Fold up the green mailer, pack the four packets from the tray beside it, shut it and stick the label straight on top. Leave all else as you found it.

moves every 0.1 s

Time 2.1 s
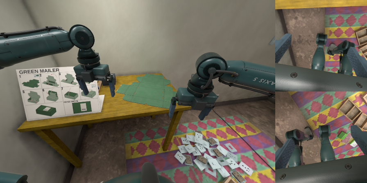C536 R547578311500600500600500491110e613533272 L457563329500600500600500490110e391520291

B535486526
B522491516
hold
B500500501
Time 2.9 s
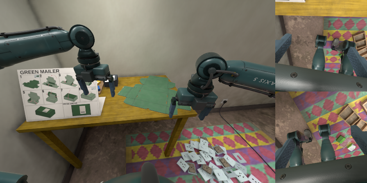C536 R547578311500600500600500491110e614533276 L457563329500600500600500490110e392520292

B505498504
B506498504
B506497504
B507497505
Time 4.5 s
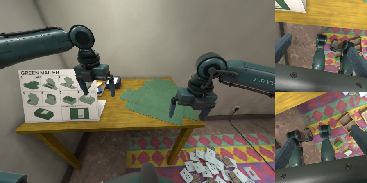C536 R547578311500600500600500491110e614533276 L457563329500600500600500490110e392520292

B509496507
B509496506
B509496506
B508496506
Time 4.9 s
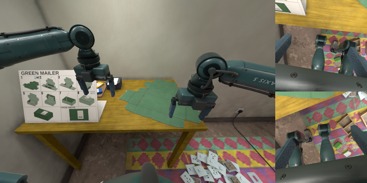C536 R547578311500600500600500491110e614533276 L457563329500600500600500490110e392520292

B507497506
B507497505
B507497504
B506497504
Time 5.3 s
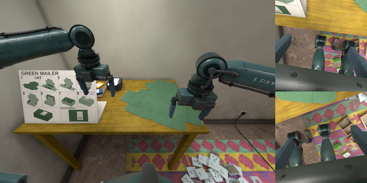C536 R547578311500600500600500491110e614533276 L457563329500600500600500490110e392520292

B505498504
B504498503
B503498503
B503499502
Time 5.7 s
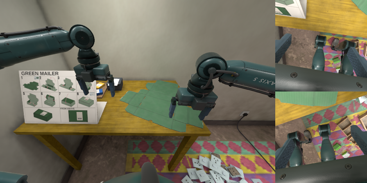C536 R547578311500600500600500491110e614533276 L457563329500600500600500490110e392520292

hold
B501500501
hold
hold
hold
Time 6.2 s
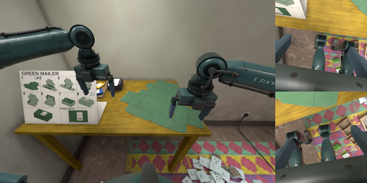C536 R547578311500600500600500491110e614533276 L457563329500600500600500490110e392520292

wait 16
R498501500500501501500
R495501499499503503500
R490502498497506506500
R486503497496509508500
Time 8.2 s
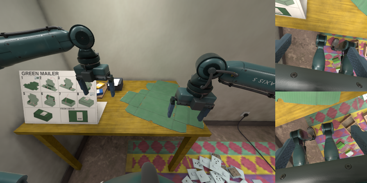C536 R544579311495600498599505486110e614534277 L457563329500600500600500490110e392520292

R483504496495511510500
R479503496494513512500
R475502496492516514500
R471500496489519516500
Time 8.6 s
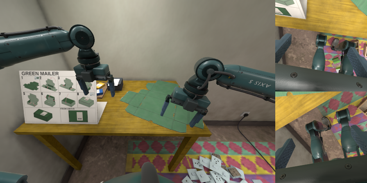C536 R535580309477597492592519465110e614538277 L457563329500600500600500490110e392520292

R469497496486522517500
R467494497484524518500
R466491499481526519500
R466487502477529520500
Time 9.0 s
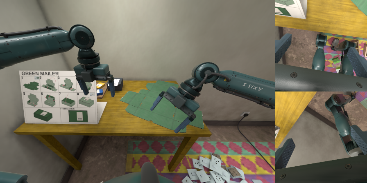C536 R521578308447583483566528430110e614544277 L457563329500600500600500490110e392520292

R466482506473531521500
R469478510469532522500
R473475516465532523500
R478474523461533523500
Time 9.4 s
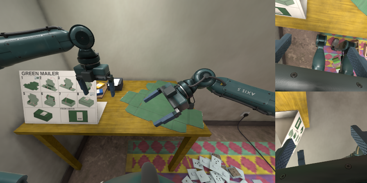C536 R507568312416552485518500402110e614551276 L457563329500600500600500490110e392520292

R484473530457533523500
R492474538453532525500
R501477546450531527500e500522494
R511481553448531529500e500524492
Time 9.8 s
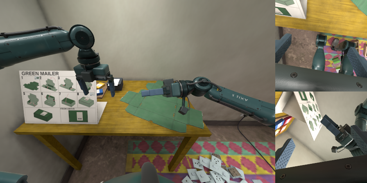C536 R503557329401513508485434427110e615558274 L457563329500600500600500490110e392520292

R522487560446531532500e500522492
R534495567445532535500e500520492
R546504570447532537500
R556512568452533538500
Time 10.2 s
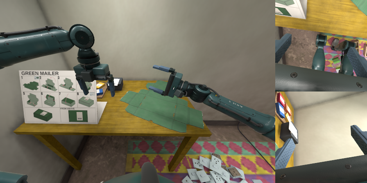C536 R517554357417489555515401503110e614567271 L457563329500600500600500490110e392520292

R563519563458534536500
R567523555463534533500
R568524546468533530500
R567525536472533526500
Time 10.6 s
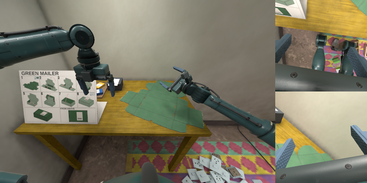C536 R546564382459501591570436532110e613572270 L457563329500600500600500490110e392520292

R565527526475532522500
R561527516476530519500
R554526508477528517500
R547526500478526515500
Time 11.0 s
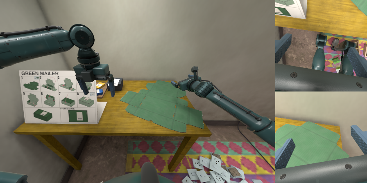C536 R573577390499530595595471511110e611572272 L457563329500600500600500490110e392520292

R539527492478523514500
R533526487478521513500
R526525483479519512500
R519523480480516511500
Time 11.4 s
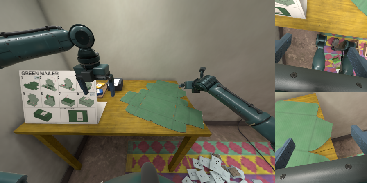C536 R587589384518561577598490485110e610570275 L457563329500600500600500490110e392520292

R514519478481514511500
R510516477482513510500
R506513478483511508500
R503511479485509507500
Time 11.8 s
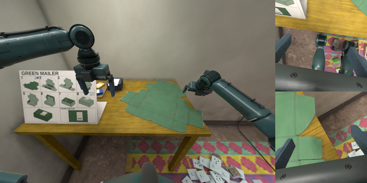C536 R592595376520580556595498469110e609569277 L457563329500600500600500490110e392520292

R501509481487507507500
R500506483489505506500
R500504486490504504500
R500503489492504503500
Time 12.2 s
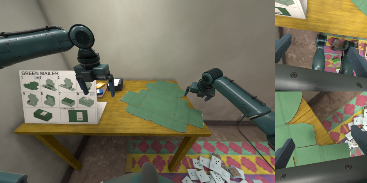C536 R592599367516592536592500460110e608568278 L457563329500600500600500490110e392520292

R500502492495503502500
R499501495497501501500
hold
R500500500
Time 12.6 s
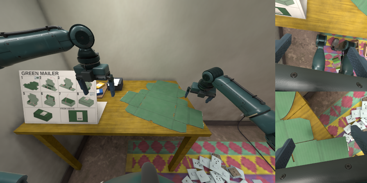C536 R592599364515594531591500458110e608568278 L457563329500600500600500490110e392520292

hold
hold
R500500500500500500460 L510510523506502501460
R500500500500500500460 L519519546512504501460
R501501501500500500460 L523524554514505502460e525504521
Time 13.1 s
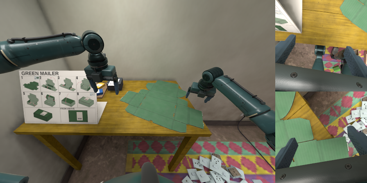C536 R592599364515594531591500457093e608568278 L463568341499599511599502487091e397521296

R500500500500500500460 L523523554515505502460e525504519
R500500500500500500460 L523522554516506501460e526509519
R500501500500500500460 L523523555516506501460e527511518
R500500500500500500460 L523524555516505502460e529511517
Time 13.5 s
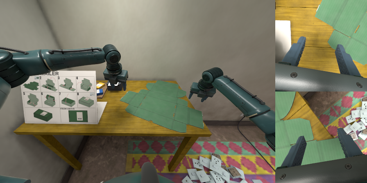C536 R592599365515594531591500458057e608568278 L473579365499594533598509480055e409524305

R500500500500500500460 L522523554516505502460e530513516
R500500500500500500461 L522522554516505501464e530516515
L522523554515505501500e533518514
L523523555515505502500
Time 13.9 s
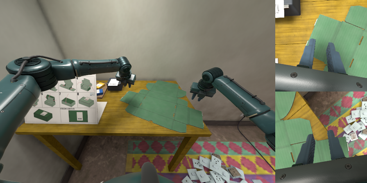C536 R592599365515594531590499457021e608568278 L483589388499585553596516475019e423531312

L523523555516506502500
L523523554516506501500
L521521550515505501500
L513513531510503501500
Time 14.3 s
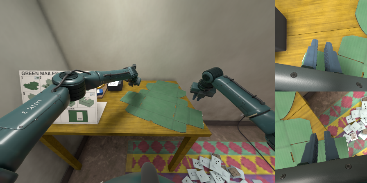C536 R592599364515594531590499457014e608568278 L492598410502572569593523472014e441543315

hold
hold
L500499501
hold
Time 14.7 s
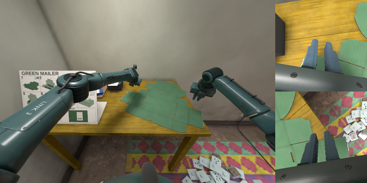C536 R592599365515594531591500457014e608568278 L492598411503571571593524472014e444545315

hold
R501514501 L501514501
R501529502500500501500 L503528501e510514499
R501535503 L504533501500501500500e512516499
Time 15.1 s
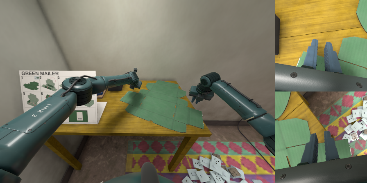C536 R592608365514594531590500457014e607571277 L493606411503571571593524472014e446548315

R501531502 L503529501500501500500
R500524501 L502524500
R499516498 L500516498
R497508493 L497507494
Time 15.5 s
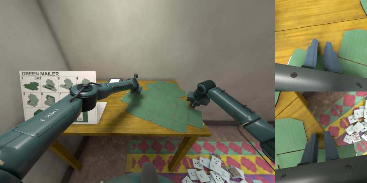C536 R592616365514594532590501457014e606575276 L494615411504571571593524471014e449554314

R495505488500500500500 L494502489
R494505485499497500500 L491502479499502501500
R495505484498495501500 L488502469498505501500e460484502
R495505484497494501500 L486502465497505500500
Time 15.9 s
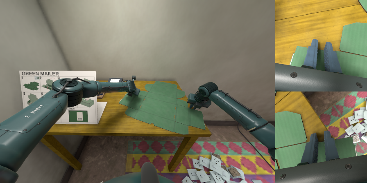C535 R591616361513593534592501461014e610576272 L491614403506571570592524468014e437549315

R495505485498493500500 L487503465497505500500
R495505486498493500500 L488503466497505501500
R495505486497494501500 L488504465497505501500
R495505486497494501500 L488504465497506501500
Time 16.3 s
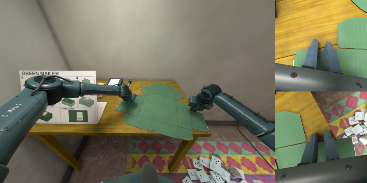C535 R589616357510593535596501470014e613576268 L485614388511572568589523461014e421545312

R494505485498493500500 L488504465496506501500e473492492
R494505485498493500500 L489505465496505501500e475493491
R494505485497493501500e503500496 L489505464497505501500e476495490
R493505485497493501500e506500491 L489505464497506501500e477496489
